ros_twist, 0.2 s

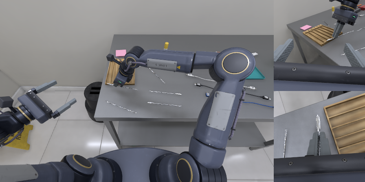R 473 88 51, 15 47 -87, 96 -29 1, 3. L 348 279 156, 77 -62 -15, -63 -74 -24, 110. Camera 46 -3 541, 60 -3 -80, -5 -100 0

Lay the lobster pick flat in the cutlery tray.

right_twist: {linear: {x: 0.078, y: 0.020, z: 0.063}, angular: {x: 0.03, y: -0.08, z: -0.70}}
right_gripper: {position: 0.000}
left_twist: {linear: {x: 0.000, y: 0.000, z: 0.000}, angular: {x: 0.00, y: 0.00, z: 0.00}}
left_gripper: {position: 0.110}
